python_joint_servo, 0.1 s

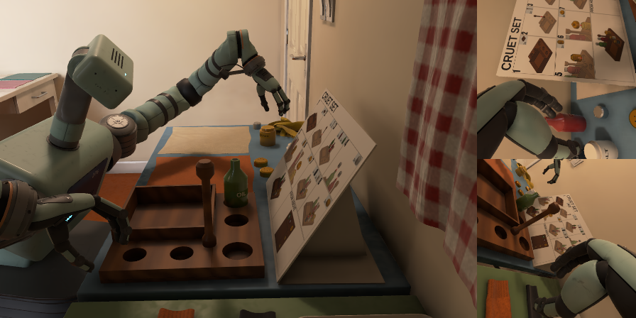R joints 137 142 -80 126 159 -75 -21, 417 -354 172, 38 14 -91, 52 79 34, 40, tips 13 13 104, 18 66 105, 4 65 105. L joints 98 90 -31 101 125 -104 27, 597 320 189, 19 22 -96, -77 63 -1, 44, tips 12 -11 105, 18 -68 106, 4 -68 105. Torso joints 45. Base. Camera 671 -783 482, -15 92 -37, 99 15 -2
right.servo_j([2.389, 2.481, -1.401, 2.203, 2.781, -1.301, -0.368])
right.gripper.move(0.040)
right.move_thumb(0.013, 0.013, 0.104)
right.move_index(0.018, 0.066, 0.105)
right.move_middle(0.004, 0.065, 0.105)
left.servo_j([1.716, 1.576, -0.544, 1.759, 2.185, -1.809, 0.466])
left.gripper.move(0.044)
left.move_thumb(0.012, -0.011, 0.105)
left.move_index(0.018, -0.068, 0.106)
left.move_middle(0.004, -0.068, 0.105)
torso.move(0.045)
base.move(0.000, 0.000, 0.000)

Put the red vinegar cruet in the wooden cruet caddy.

right.servo_j([2.389, 2.481, -1.400, 2.203, 2.782, -1.302, -0.368])
right.move_middle(0.004, 0.066, 0.105)
left.servo_j([1.720, 1.458, -0.535, 1.604, 2.087, -1.801, 0.264])
left.gripper.move(0.045)
left.move_thumb(0.013, -0.011, 0.105)
